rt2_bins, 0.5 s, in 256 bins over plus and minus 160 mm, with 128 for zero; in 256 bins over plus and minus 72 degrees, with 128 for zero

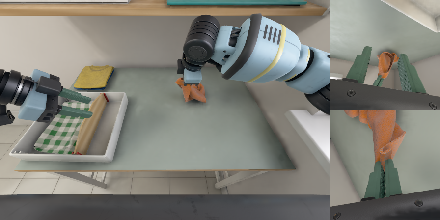R 592 -83 964, 44 0 -90, -90 -1 -44, 4. L 428 229 997, 30 -54 -79, 93 36 11, 43. Base. Head 0 52. Camera 198 0 1277, 61 0 -79, 0 -100 0

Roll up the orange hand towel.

0 98 166 203 128 119 128 255 146 115 149 96 120 125 156 128 128 128 128 128
